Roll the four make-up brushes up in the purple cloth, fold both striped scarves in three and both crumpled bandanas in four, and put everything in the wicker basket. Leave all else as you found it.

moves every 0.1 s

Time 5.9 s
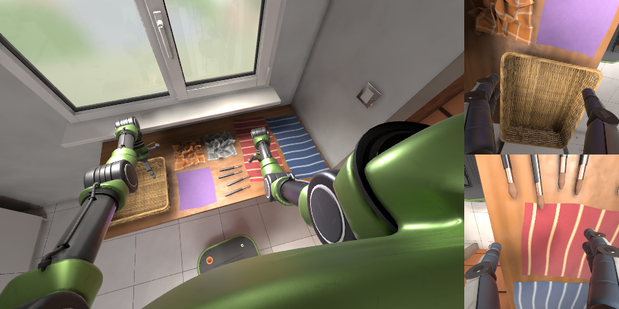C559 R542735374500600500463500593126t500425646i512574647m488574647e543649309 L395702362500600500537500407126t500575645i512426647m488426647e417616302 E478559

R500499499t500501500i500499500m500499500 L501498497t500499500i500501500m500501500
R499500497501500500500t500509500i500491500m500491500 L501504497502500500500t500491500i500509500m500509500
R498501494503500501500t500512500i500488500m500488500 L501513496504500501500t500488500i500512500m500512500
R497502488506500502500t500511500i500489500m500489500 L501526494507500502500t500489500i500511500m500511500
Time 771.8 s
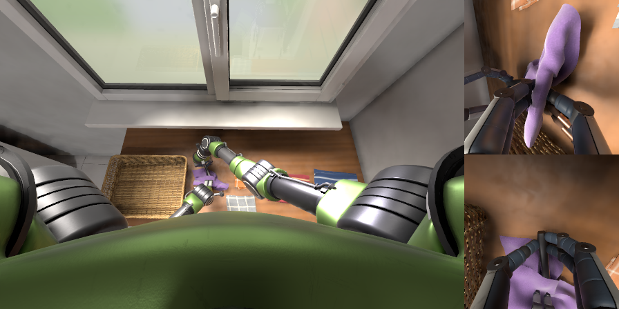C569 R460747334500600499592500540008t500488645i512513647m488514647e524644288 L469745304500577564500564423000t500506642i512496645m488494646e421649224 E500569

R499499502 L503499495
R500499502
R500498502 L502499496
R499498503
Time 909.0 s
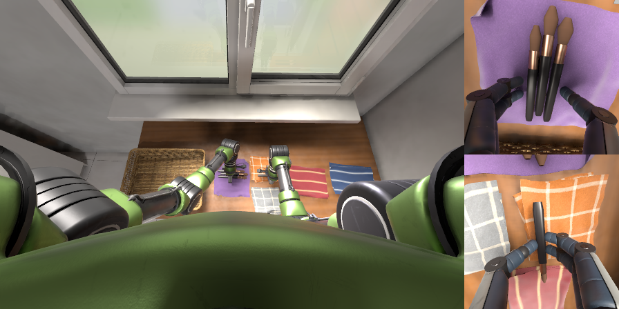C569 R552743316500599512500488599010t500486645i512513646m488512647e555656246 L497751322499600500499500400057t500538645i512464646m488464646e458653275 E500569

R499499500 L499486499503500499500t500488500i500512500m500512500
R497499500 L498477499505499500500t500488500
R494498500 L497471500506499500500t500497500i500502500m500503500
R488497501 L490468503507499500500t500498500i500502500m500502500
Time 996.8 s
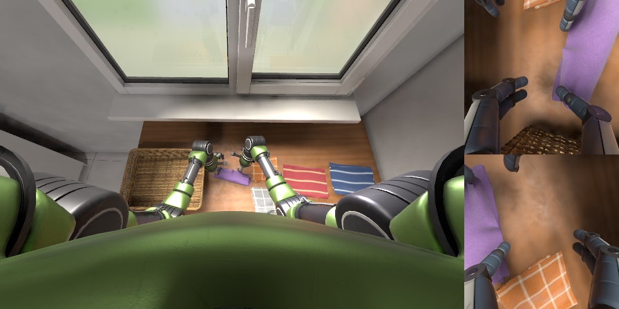C569 R514742339487594531528474592100t500440646i512558647m488557647e552656261 L483742334533589531494534406044t500531646i512470647m488470646e445656255 E500569

L502500506
L502501506
L502501506500500499500
L502502505
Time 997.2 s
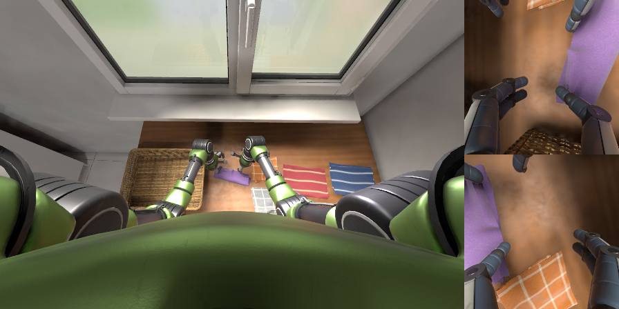C569 R514742339487594531528474592100t500440646i512558647m488557647e552656261 L484742336533589531494535406044t500531646i512470647m488470646e446656257 E500569

L501502505
L501501504
L501500503
hold
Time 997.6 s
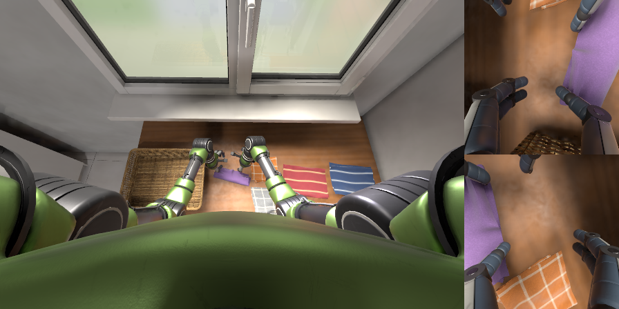C569 R514742339487594531528474592100t500440646i512558647m488557647e552656261 L484743338534589531494535406044t500531646i512470647m488470646e446656259 E500569

hold
L500500499
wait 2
R501497498500500499500t500508500i500492500m500493500 L499497498500500501500t500508500i500491500m500492500
R502494496t500512500i500488500m500489500 L497494498500500503500t500516500i500484500m500484500
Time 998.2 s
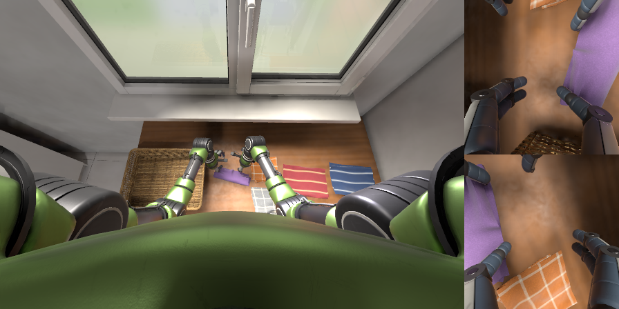C569 R514742339487594531528474592093t500444646i512554647m488554647e552656261 L484743338533589531494535406052t500535646i512466647m488466646e446656259 E500569

R504491493499500498500t500508500i500496500m500496500 L495491496500501506500i500485500
R505488490499500498500t500506500i500495500m500496500 L494488496499502508500m500491500
R505489488498500497500i500497500 L493489494499502509500
R506492485498500497500t500505500i500495500m500496500 L492491495499501509500
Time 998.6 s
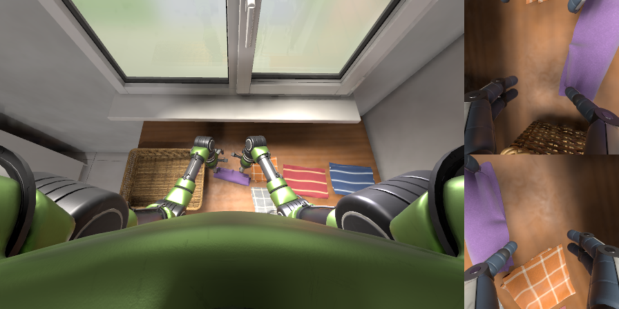C569 R516738336490595529527474593079t500452646i512547647m488549647e553656258 L482739337526592530489533406075t500547646i512455647m488455647e446656258 E500569

R506496485497500497500t500515499i500489500m500489500 L492495493498501508500
R506498484497499497500t500502500i500498500m500499500 L492498493497501506500
R506499484496499497500t500496500i500502500m500501500 L493499492496502505500
R507500483496499497500 L493500492496502505500
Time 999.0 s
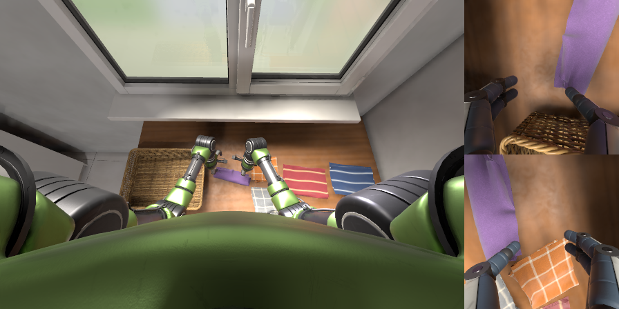C569 R518738331493596525526477594072t500455646i512544647m488545647e554656255 L479739334519595526485529405076t500547646i512454647m488454647e446656257 E500569

R506500483496499498500 L493500492496502505500
R506501482496500498500 L493500491496501505500
R506501482496500497500 L494500491496501505500
R507501481496500497500 L494500490496501505500
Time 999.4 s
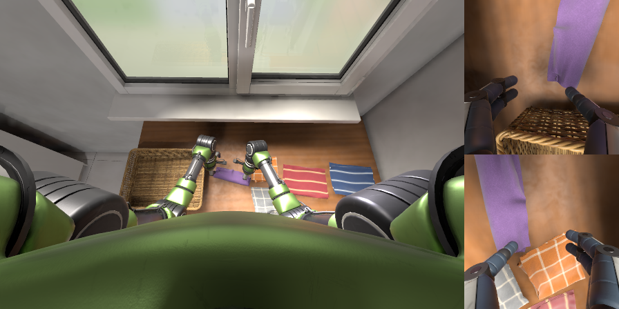C569 R520738326495598521525480595076t500453646i512546647m488546647e555656252 L477739332515596522483524405076t500547646i512454647m488454647e446656258 E500569

R506502481496499497500 L494501490496502506500
R506502480496499497500 L495501489496502505500
R506503480496499497500 L495502489496502505500
R506504481 L496502490497501505500
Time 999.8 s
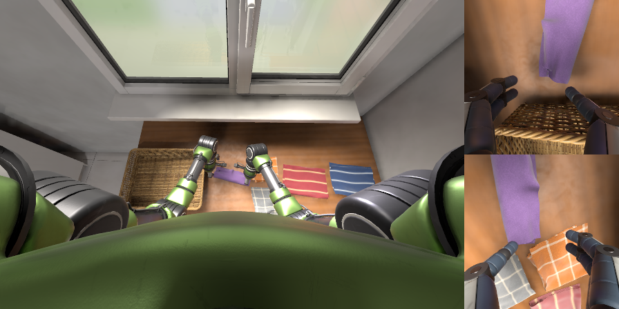C569 R523739318499599516523484596076t500453646i512546647m488546647e556656249 L474739328508598516479518404076t500547646i512454647m488454647e446656258 E500569

R505503484497500498500 L497502491497501504500
R504503488 L498501493
R502501492
L499500498500500501500
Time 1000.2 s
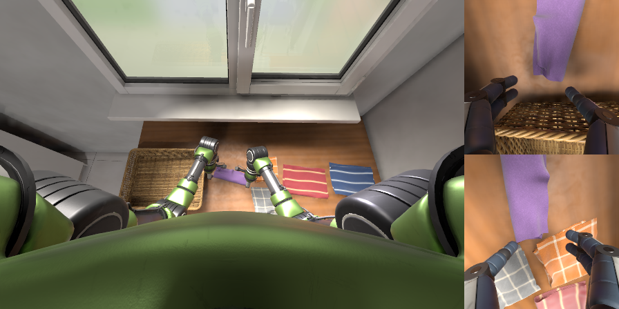C569 R524740314500599514523486596076t500453646i512546647m488546647e557656247 L474740326506599514478515404076t500547646i512454647m488454647e446656258 E500569

hold
hold
hold
R499501499499499500500t500498500i500502500m500502500 L501501499499500500500t500498500i500502500m500502500
R498503498 L502502498499501500500t500492500i500506500m500507500
